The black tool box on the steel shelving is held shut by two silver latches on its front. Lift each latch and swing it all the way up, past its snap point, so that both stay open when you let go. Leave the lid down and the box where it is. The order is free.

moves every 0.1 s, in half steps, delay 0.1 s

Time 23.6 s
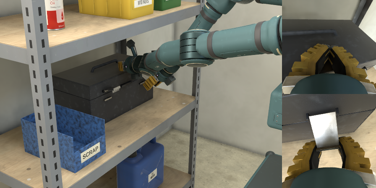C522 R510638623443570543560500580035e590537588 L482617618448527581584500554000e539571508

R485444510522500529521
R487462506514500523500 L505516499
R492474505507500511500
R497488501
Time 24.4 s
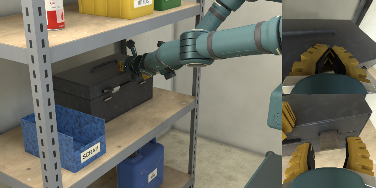C522 R509628625432553551560500580058e595537593 L482617618448527581584500554000e539571508

hold
hold
hold
R497504501
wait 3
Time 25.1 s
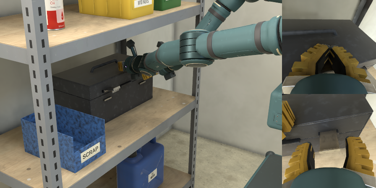C522 R508628625432553551560500580058e595537593 L482617618448527581584500554000e539571508

R527498481 L511496497
R552494464500500500529 L518482490
R552492464501500503500 L530476469498500499500
R539496470504500505500 L539484446497500498540
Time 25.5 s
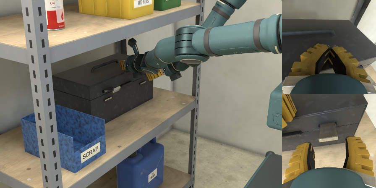C522 R515627620432553551560500580059e597534595 L484615617448528581584500554000e536567506

R543500467506500506500e512488507 L548496428495500497540
R554498460505498508500 L556498415491500495540
R561494457505498508500 L559500405490500494540
R560496459505500508500 L557502406488500493540e467446431
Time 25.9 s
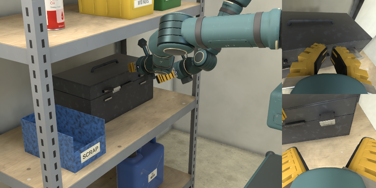C522 R528626611429547553560500580087e602530598 L497613598449534579584500554033e521554486

R548498463504500505500 L547506414486500492540e476450443
R533498476502500504500 L538504429489500491537e484458457
R517500487 L523506458
L505500487497500498500
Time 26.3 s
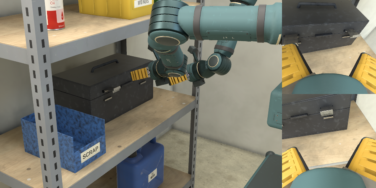C522 R535626605428544553560500580087e604530599 L505614583451542576584500554087e518547478

R500502500 L501502498
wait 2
R500500500
R500498500
hold
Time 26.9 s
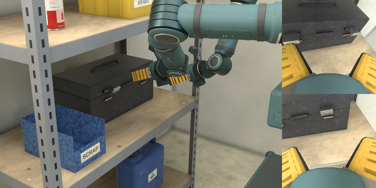C522 R535626605428544553560500580087e605530599 L505615583451543576584500554087e517545477

hold
hold
hold
hold
